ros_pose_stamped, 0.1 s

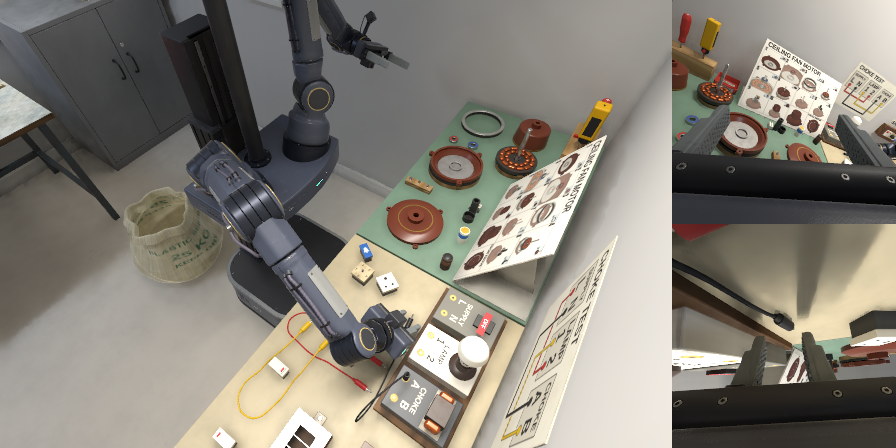R 646 -193 35, 20 73 -65, -96 26 1, 36. L 237 387 282, 99 -13 -7, -9 -90 43, 110. Base. Camera 750 -560 876, -39 47 -79, 80 60 -4
right_pose: {position: {x: 0.6459, y: -0.1933, z: 0.0353}, orientation: {x: -0.550, y: 0.723, z: 0.257, w: 0.331}}
right_gripper: {position: 0.0360}
left_pose: {position: {x: 0.2371, y: 0.3868, z: 0.2825}, orientation: {x: 0.723, y: 0.116, z: 0.653, w: 0.194}}
left_gripper: {position: 0.1100}
base: {forward: 0.0000, left: 0.0000, turn_left: 0.000}

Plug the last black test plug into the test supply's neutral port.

right_pose: {position: {x: 0.6456, y: -0.1922, z: 0.0221}, orientation: {x: -0.549, y: 0.723, z: 0.256, w: 0.331}}
left_pose: {position: {x: 0.2370, y: 0.3866, z: 0.2826}, orientation: {x: 0.722, y: 0.116, z: 0.654, w: 0.194}}
base: {forward: 0.0000, left: -0.0001, turn_left: 0.000}
